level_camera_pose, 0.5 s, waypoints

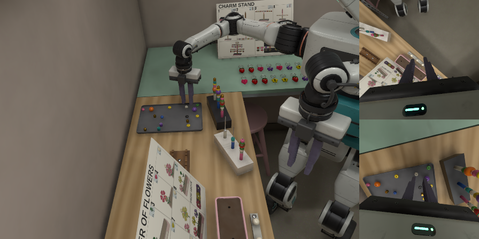R -36 806 1046, 0 100 0, 93 -1 -37, 25. L 241 565 454, 0 100 0, 75 0 -66, 30. Base. Camera 864, -6 66 75, 100 9 0
R491701512500600500593499463025 L560641363500600500575500434030 B500500500

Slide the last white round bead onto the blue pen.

R489704515500600499593500463025
